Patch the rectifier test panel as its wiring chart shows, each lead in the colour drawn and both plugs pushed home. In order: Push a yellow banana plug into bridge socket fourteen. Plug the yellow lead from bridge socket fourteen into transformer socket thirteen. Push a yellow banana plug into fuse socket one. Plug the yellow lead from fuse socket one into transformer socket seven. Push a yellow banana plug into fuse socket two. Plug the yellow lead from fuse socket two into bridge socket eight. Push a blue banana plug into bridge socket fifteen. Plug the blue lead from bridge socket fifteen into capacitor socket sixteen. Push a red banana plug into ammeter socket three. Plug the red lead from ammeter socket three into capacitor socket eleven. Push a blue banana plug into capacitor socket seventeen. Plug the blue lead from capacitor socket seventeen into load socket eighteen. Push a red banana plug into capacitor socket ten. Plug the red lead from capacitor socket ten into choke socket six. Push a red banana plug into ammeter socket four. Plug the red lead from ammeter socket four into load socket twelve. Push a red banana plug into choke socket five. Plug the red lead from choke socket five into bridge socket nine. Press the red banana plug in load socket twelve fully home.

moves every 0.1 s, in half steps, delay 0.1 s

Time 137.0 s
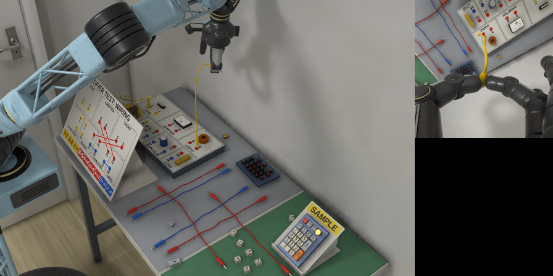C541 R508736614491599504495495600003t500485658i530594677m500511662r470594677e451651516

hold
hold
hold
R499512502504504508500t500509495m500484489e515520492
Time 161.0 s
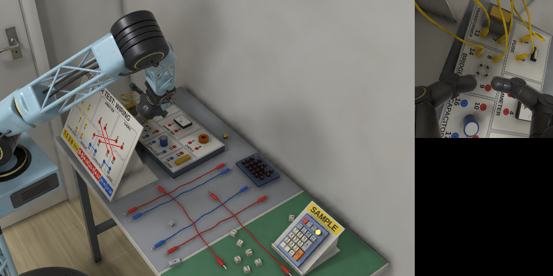C541 R449808636475585547558474577019t500478658i530625657m500520660r470623659e460661529

R575462441506474468500
R577468441504474468500
R577472441502474469500
R580478438502474469500
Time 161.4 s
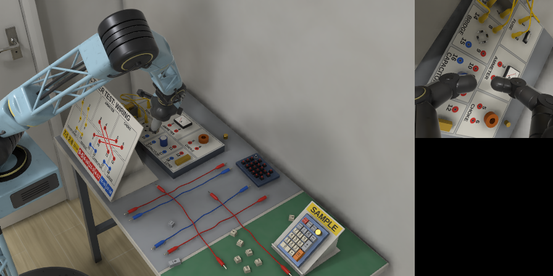C541 R465801624485587547536461585019t500478658i530625657m500520660r470623659e455655517

R580482436502474469500
R582486437502476469500
R582488437499476470500
R583494435498474470500
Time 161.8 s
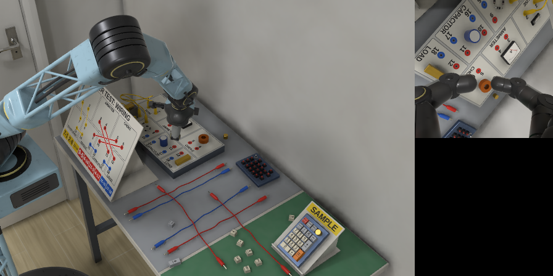C541 R481798612495589546511455588019t500478658i530625657m500520660r470623659e452654505

R584500433498474470500
R586508434498474470500
R588512433498476470500
R589516431496476469500
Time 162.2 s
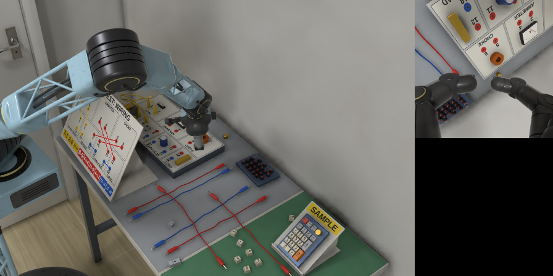C541 R499799598505589545484456589019t500478658i530625657m500520660r470623659e452658495

R589518431494476468500
R586522432494474468500
R583530435494474468500e511538461
R578546438493476470500e517540474
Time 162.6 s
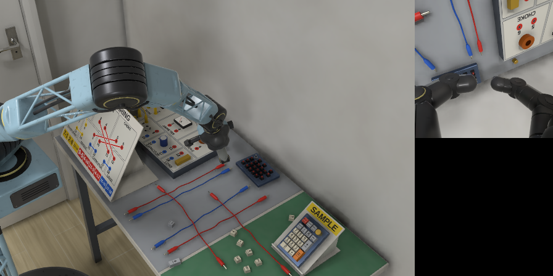C541 R517803585516588544460465585019t500478658i530625657m500520660r470623659e454664486

R572560444491476470500e522540491
R562572453491478470500e527538507
R552578458492480472500e529536520
R540576469492484478500
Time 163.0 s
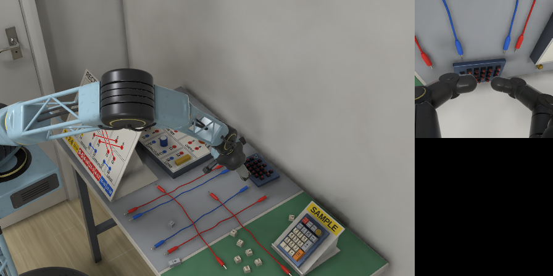C541 R530817574526587543441479578019t500478658i530625657m500520660r470623659e459674484

R526570479494490485500
R513564492496494492500
R504556495
R500536500
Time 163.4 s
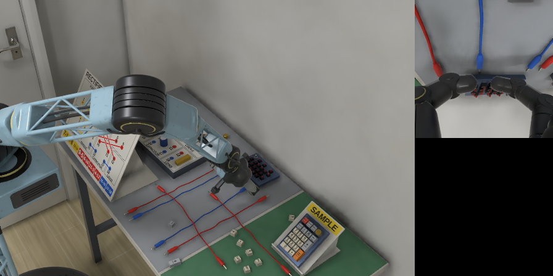C541 R534830571529586542435485574019t500478658i530625657m500520660r470623659e465681489

R500512500499502497500
R499498504
R499498502
R500500500
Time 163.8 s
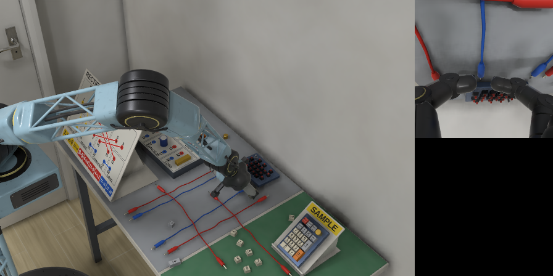C541 R534832572530586542435486575019t500478658i530625657m500520660r470623659e465679493

R501506498
R502516501500502500500
R503524503
R503524503
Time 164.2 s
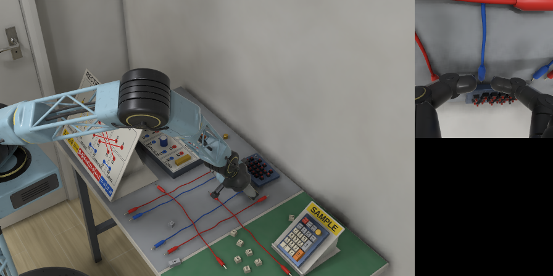C541 R534834572530586541436486575019t500478658i530625657m500520660r470623659e466681496

R500518500500502500500
hold
hold
hold
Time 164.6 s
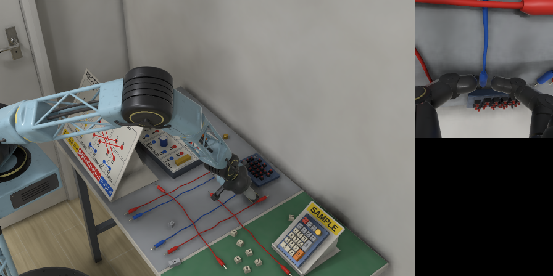C541 R534836572531586541436486576018t500478657i530625657m500520660r470623659e467681498

R497504503t500502501m500496500r500502498
R497506503t500504501m500495500
Rm500495500
Rt500503501m500495500
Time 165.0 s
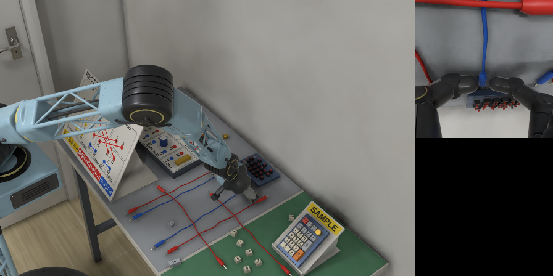C541 R534836572531586541437487576010t500482657i530625657m500516660r470622659e467681499

Rt500502501m500495500
Rt500502501m500495500
Rt500503501m500495500
Rt500501499i500499501m500495497r500502498
Rt500501499i500497503r500501499
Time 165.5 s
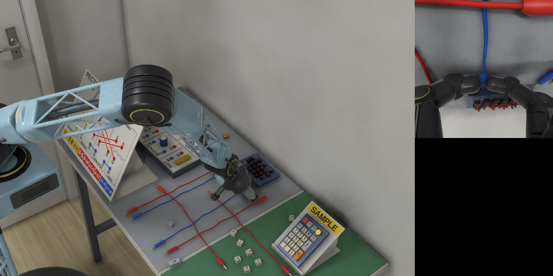C541 R534836572531586541437487576004t500484657i530625657m500512661r470622660e467681499

R499502504r500500499
R497500501i500495504r500500499
R498500499t500503500i500495504m500495498r500501499
R498496499t500503499i500495504m500494498r500502498
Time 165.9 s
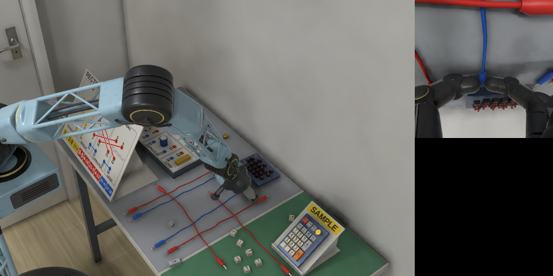C541 R534836572531586541437486576004t500483657i530620661m500511659r470617663e467681498

R500488500t500504498i500496503m500494497r500502498
R500476500t500505497i500496503m500492496r500502499
R501464498t500506497i500494504r500501499
R500466500i500493505m500491495r500500499
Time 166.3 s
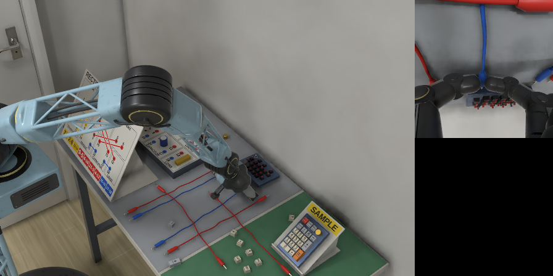C541 R534833572531586541437486576004t500483657i530615664m500510660r470616664e466678496

R500482500t500507497i500493505m500490495r500497502
Rt500507496i500493504m500489494r500492505
Rt500508496i500493504m500488494r500492505
Ri500494504m500487493r500492505
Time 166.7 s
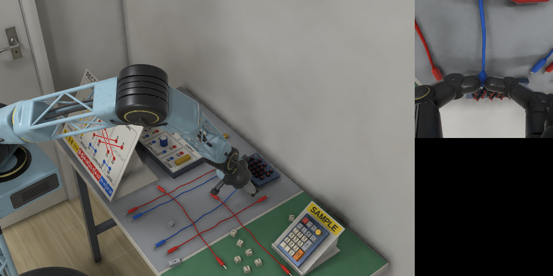C541 R534830572531586541437486576003t500484658i530606670m500511660r470611667e465678495

Rt500509495i500495503r500492505
R502494501i500495503m500486492r500492505
R504460501501502503500t500510494i500496502m500485491r500493504
R508422503i500496502r500495502
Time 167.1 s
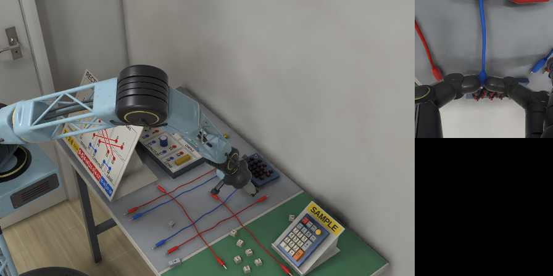C541 R534829572531586541437486576003t500484658i530600674m500510661r470601673e464677492

R509394503501504504500t500511493i500497501m500484490
R509392510501504504500i500497501r500496501
R509396510500506506500t500512493m500483489r500498501
R508398507500508506500i500501500m500482489r500500501
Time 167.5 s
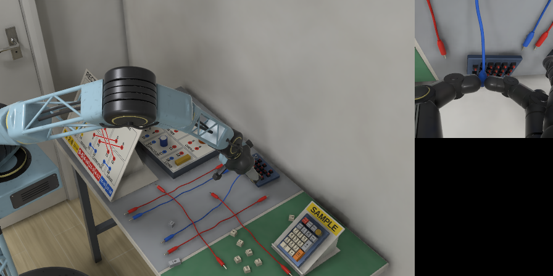C541 R536809573530586541439484578003t500484658i530596676m500511661r470596675e456669484

R509400505499508508500t500513492i500502499m500481488r500503499
R509400505501510509500i500504498r500503498
R508404503501510509500i500504498m500480487r500504498
R505408504501512511500t500514491i500504498m500479487r500504498
